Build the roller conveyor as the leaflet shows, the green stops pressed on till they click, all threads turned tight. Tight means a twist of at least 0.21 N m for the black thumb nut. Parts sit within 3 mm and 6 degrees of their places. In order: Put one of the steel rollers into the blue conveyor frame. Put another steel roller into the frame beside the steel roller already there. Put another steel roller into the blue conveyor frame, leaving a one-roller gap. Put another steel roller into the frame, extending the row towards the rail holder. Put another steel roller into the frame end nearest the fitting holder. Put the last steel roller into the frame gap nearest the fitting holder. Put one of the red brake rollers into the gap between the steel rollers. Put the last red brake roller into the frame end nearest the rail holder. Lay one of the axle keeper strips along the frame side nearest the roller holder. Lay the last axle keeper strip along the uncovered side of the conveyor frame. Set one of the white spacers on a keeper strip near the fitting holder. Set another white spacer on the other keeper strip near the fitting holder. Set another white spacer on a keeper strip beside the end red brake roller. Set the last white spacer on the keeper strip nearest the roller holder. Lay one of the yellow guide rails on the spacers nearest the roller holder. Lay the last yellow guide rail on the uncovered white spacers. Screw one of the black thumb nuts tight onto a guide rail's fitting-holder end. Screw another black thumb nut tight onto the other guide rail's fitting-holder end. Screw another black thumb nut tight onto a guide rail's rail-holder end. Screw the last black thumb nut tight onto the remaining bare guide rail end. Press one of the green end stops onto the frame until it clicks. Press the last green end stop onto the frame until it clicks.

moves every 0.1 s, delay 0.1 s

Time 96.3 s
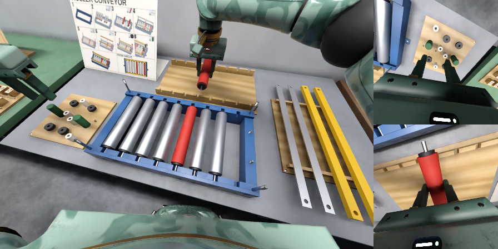C557 R522577352504600505403503524037e573515299 L400565315501600500400501506043e366527252 E503557

R513498447498500496500
R512498448498500496500
R512499449499500496500
R513499448499500496500
R513498447498500497500
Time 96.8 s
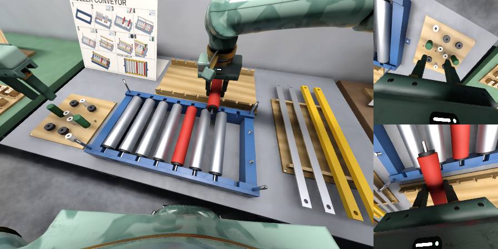C557 R528577324511599503403509524037e587506292 L400565314501600500400501506043e366527252 E503557

R513498447498500496500
R512499448499500496500
R512499448499500496500
R512498449499500496500
R512499450499500497500
